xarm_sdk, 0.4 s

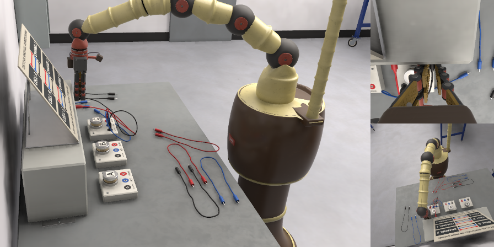R 809 -258 969, 4 1 -100, 2 -100 0, 11. Base. Camera 929 1382 1736, -30 -83 -48, -95 30 8
arm.set_servo_cartesian([809.4, -258.2, 969.2, -179.7, -2.3, 1.2])
arm.set_gripper_position(73)
base.move(0.0, 0.0, 0.0)

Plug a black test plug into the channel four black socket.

arm.set_servo_cartesian([807.7, -258.2, 969.4, -179.7, -2.2, 1.1])
arm.set_gripper_position(145)
base.move(0.2, 0.0, 0.0)
